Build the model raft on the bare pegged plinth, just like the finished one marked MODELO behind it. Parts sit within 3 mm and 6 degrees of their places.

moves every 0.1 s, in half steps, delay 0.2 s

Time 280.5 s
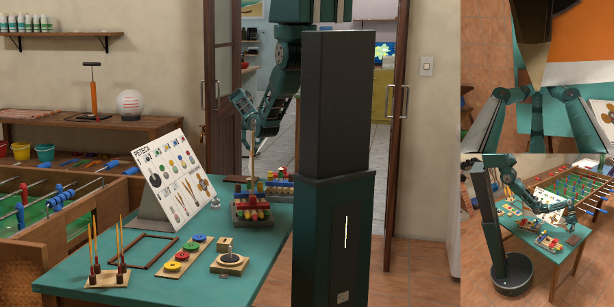C514 R527631805512599500431509428003t500489651i509505651m493504650e531591734

R571490433484498447500t501514492i485484488m504497498
R566490438486498451500t501515492i485484488m504497498
R558494445485500457500t501514492i485484488m504497498
R543506461490500468500t501514492i485484488
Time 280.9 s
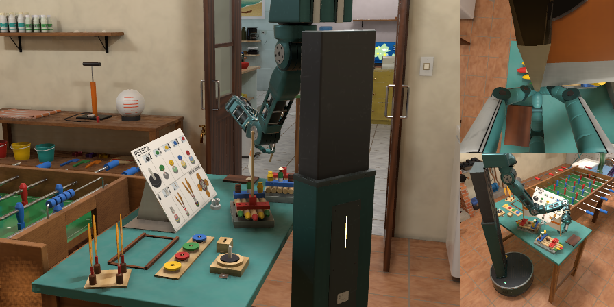C514 R543629791548587492439527426003t500489651i509505651m493504650e531597726

R525518477493500480500t501513493i487485489m501499499
R510516491t501512494i489487491m500499500
R503506497t501511494i490488492
Rt501511494i489487491
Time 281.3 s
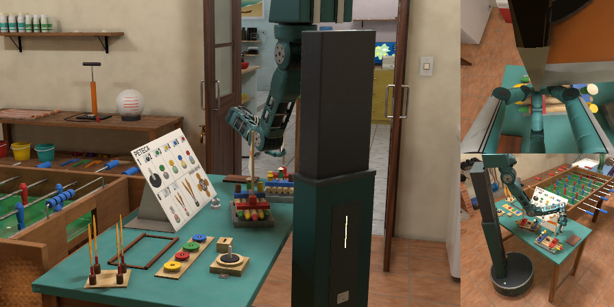C514 R552630784565575486445534424003t500489651i509505651m493504650e533600720

Rt501511494i489487491
Rt501511494i489487491
Rt501511494i489487491
Rt501511494i489487491
Rt501511494i489487491
Rt501511494i489487491
Rt501511494i489487491
Rt501511494i489487491
Rt501511494i489487491m500499500
R499504501t501511494i489487491
R499508501501502501500t501511494i489487491
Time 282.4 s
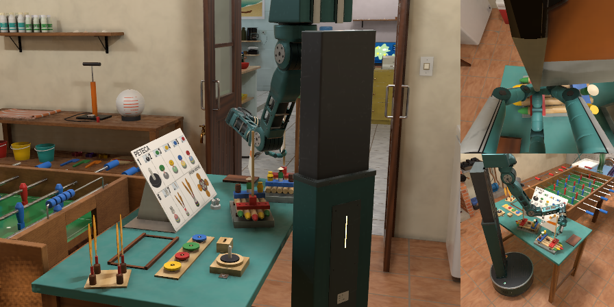C514 R552630784565575486445534424003t500489651i509505651m493504650e533601719

R499510501t501511494i489487491
R500510500t501511494i489487491
R500510500t501511494i489487491
R500512500t501511494i489487491
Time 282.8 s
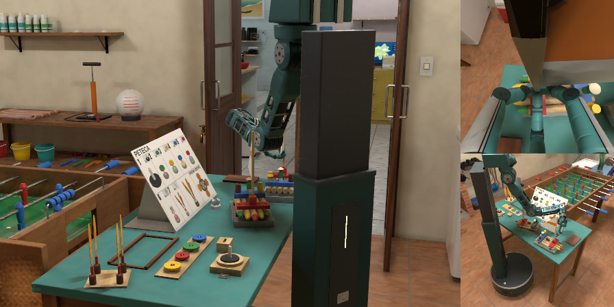C514 R552632784564576486444534425003t500489651i509505651m493504650e533600720

R500512500t501511494i489487491
R500510500t501511494i489487491
R500510500t501511494i489487491
R500510500t501511494i489487491
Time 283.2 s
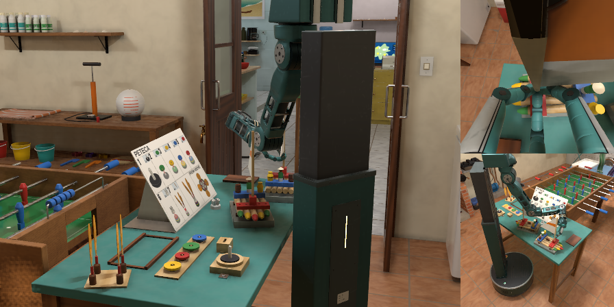C514 R552634784564576486444534424003t500489651i509505651m493504650e533601720

R500510500t501511494i489487491
R500510500t501511494i489487491
R500510500t501511494i489487491
R500510500t501511494i489487491
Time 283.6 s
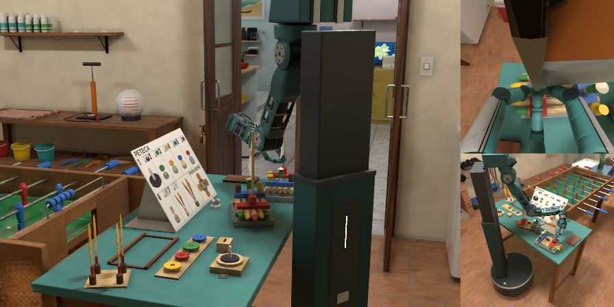C514 R552636784564576486444534424003t500489651i509505651m493504650e533601719

R500510500t501511494i489487491
R500510500t501511494i489487491
R500508500t501511494i489487491
Rt501511494i489487491
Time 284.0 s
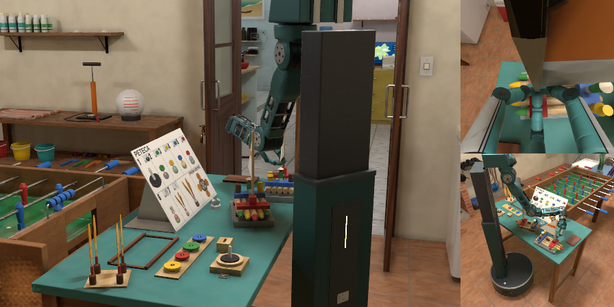C514 R552639784564576486444534424003t500489651i509505651m493504650e533601719

Rt501513493i487486490m501499500
Rt501514492i486485488m503498498
Rt501515491i484484487m505497497
Rt501509495i491491493m503498498
R499502499t500501500i499499500m501500500
Rt500499500i501500500m499501500
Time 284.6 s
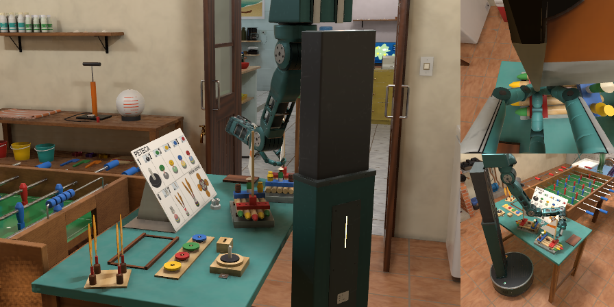C514 R552639784564576486444534425003t500489651i509505651m493504650e533601720

R497502500t500498500i501501500m498501500
Rt500498499i501501499m497502500
Rt500498500i502501500m497502501
R499500501t500492500i507504500m492505501
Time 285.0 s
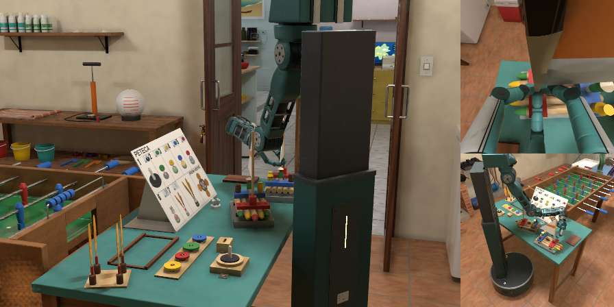C514 R551639784564576486444534424007t500487651i512507652m492504650e533601719

Rt500492501i507504501m491505502
R496496501t500494501
R491490502m495503502
R484484503
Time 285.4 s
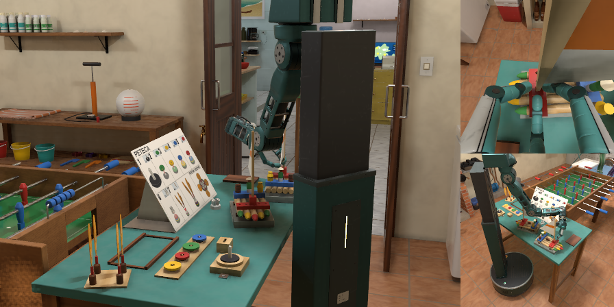C514 R551639784564576486444534424022t500479652i517510652m485509651e533600720

R481484503
R477486504
R471488507
R463492509
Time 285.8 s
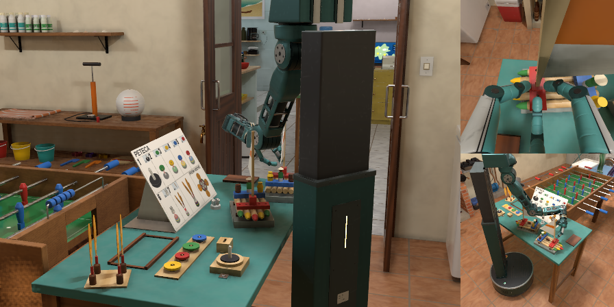C514 R548636785564576486444534424027t500478652i519511652m481511653e531600721

R448498511
R443500514
R450500513
R466500507501500501500
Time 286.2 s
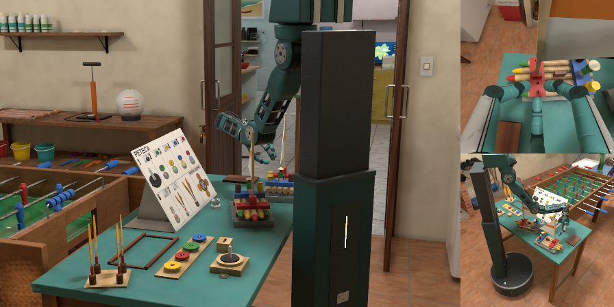C514 R539635787564575486444534424027t500478652i519511652m481511653e527596724

R484500503
hold
hold
R500500500
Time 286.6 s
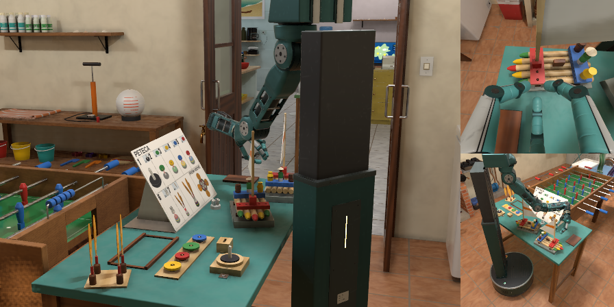C514 R533635788564576487444534425027t500478652i519511652m481511653e522592727

hold
hold
hold
hold
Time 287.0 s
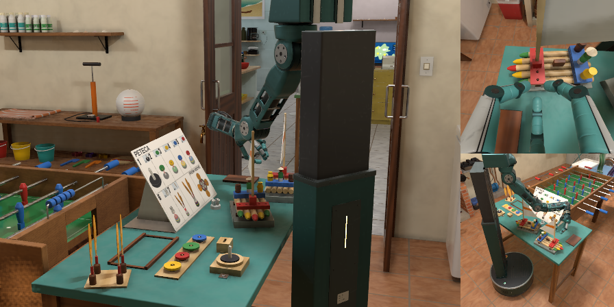C514 R533635788564576487444534425027t500478652i519511652m481511653e522592727

hold
hold
hold
hold
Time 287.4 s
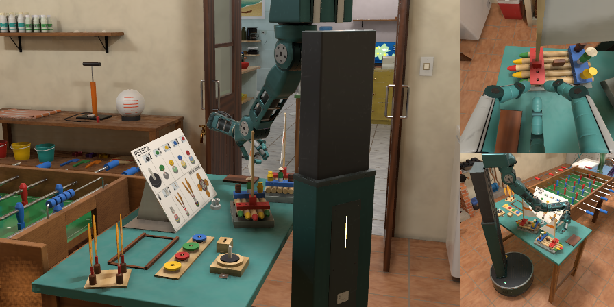C514 R533635788564576487444534425027t500478652i519511652m481511653e522592727

hold
hold
hold
hold
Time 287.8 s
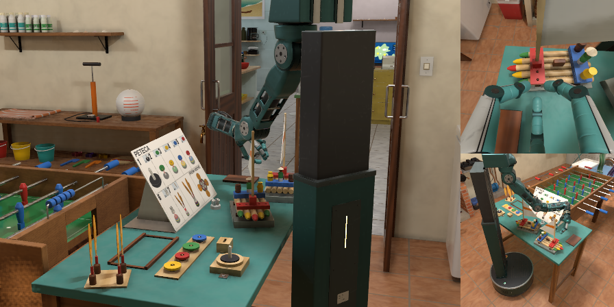C514 R533635788564576487444534425027t500478652i519511652m481511653e522592727

done
